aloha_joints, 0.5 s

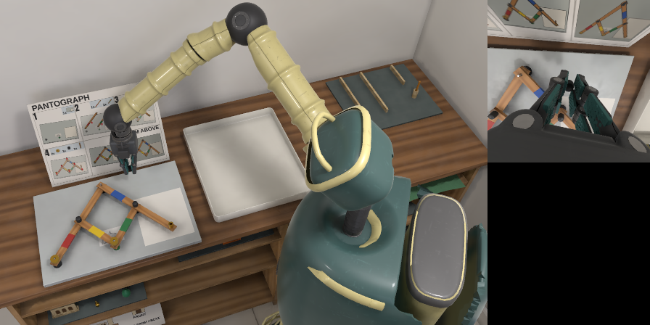R joints 125 34 30 97 -59 -54 104, 786 -285 110, 0 0 -100, -92 -38 0, 14. Torso joints 592. Base. Camera 108 660 1497, 18 -60 -78, -96 -29 1
[2.188, 0.595, 0.532, 1.687, -1.030, -0.942, 1.818, 0.12, 0.592, 0.000, 0.000, 0.000]

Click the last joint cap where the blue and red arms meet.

[2.031, 0.498, 0.657, 1.426, -0.991, -1.023, 1.466, 0.08, 0.592, 0.000, 0.000, 0.000]
